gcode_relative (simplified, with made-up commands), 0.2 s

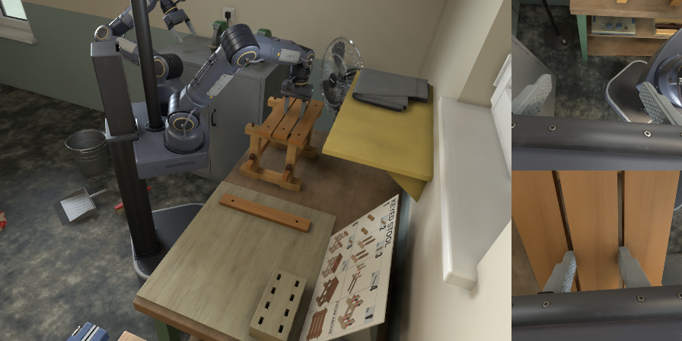R 481 -219 262, -1 0 -100, -75 67 1, 52. L 190 382 376, 43 -44 -79, -71 -70 0, 110. Base. Camera -101 -1291 928, 30 72 -62, 94 -34 5

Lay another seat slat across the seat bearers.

T1 G91 G1 X0.0 Y0.0 Z0.0 A0.0 B0.0 C0.0 S66.6
